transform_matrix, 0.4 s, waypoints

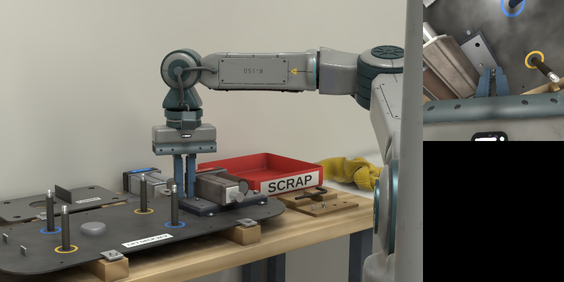R 598 44 864, -1 0 -100, 29 96 0, 8. Camera -496 608 1192, 85 -49 -19, -49 -87 0
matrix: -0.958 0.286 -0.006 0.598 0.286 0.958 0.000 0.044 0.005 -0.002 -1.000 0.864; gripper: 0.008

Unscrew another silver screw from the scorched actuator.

matrix: -0.966 -0.260 -0.005 0.598 -0.260 0.966 0.002 0.044 0.004 0.003 -1.000 0.863; gripper: 0.000
